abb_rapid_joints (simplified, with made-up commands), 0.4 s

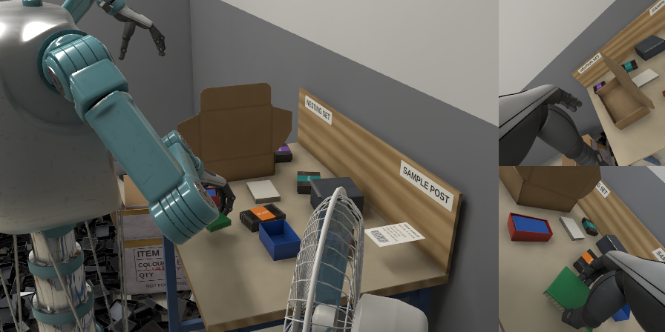R joints 20 47 -62 132 1 -80 69, 332 -167 70, 0 0 -100, 100 5 0, 53, tips 15 12 124, 20 80 125, 4 80 126. L joints 52 60 -19 137 69 -104 46, 383 273 373, 0 0 -100, -99 14 0, 96, tips 15 12 123, 21 -106 124, 4 -106 125. Torso joints 420. Base. Camera -270 -1186 713, 53 75 -40, 82 -58 0
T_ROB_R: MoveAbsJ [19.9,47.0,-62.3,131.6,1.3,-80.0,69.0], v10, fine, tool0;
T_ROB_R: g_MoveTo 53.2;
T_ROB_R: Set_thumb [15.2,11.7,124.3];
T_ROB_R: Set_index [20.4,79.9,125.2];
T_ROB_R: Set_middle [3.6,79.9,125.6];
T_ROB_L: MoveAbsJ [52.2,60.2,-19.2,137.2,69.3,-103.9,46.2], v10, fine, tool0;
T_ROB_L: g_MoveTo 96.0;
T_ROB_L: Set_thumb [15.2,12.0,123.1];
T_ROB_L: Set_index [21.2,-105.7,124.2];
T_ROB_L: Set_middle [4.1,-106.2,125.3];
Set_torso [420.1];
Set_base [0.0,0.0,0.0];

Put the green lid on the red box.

T_ROB_R: MoveAbsJ [28.3,42.3,-64.8,126.7,10.9,-72.9,54.5], v150, fine, tool0;
T_ROB_R: g_MoveTo 38.4;
T_ROB_R: Set_thumb [17.0,40.4,118.5];
T_ROB_R: Set_index [20.9,62.4,122.1];
T_ROB_R: Set_middle [4.0,68.6,123.1];
